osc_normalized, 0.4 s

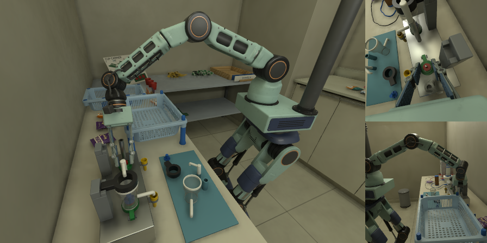R 638 188 105, -9 57 -82, 99 16 1, 34. Base. Camera 515 655 509, -15 -86 -49, -99 16 3

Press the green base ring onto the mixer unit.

[-0.002, -0.004, 0.091, 0.031, 0.010, -0.002, 0.35, 0.000, 0.000, 0.000]
